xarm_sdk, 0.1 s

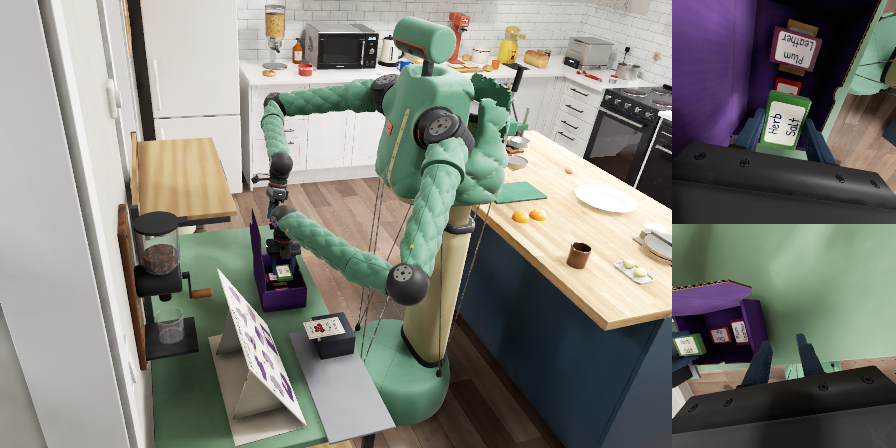R 591 -77 181, 22 20 -96, 0 -98 -21, 35. L 607 185 120, 0 0 -100, -100 5 0, 51. Base. Camera 970 1633 1194, -30 -81 -51, -95 32 6
right.set_servo_cartesian([590.8, -77.3, 180.9, -167.8, -12.3, -2.7])
right.set_gripper_position(269)
left.set_servo_cartesian([607.3, 185.4, 120.3, -179.8, 0.0, -92.7])
left.set_gripper_position(392)
base.move(0.0, 0.0, 0.0)

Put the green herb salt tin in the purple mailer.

right.set_servo_cartesian([590.7, -77.4, 180.9, -167.8, -12.3, -2.7])
left.set_servo_cartesian([606.9, 185.5, 97.8, -179.8, 0.0, -92.7])
left.set_gripper_position(307)
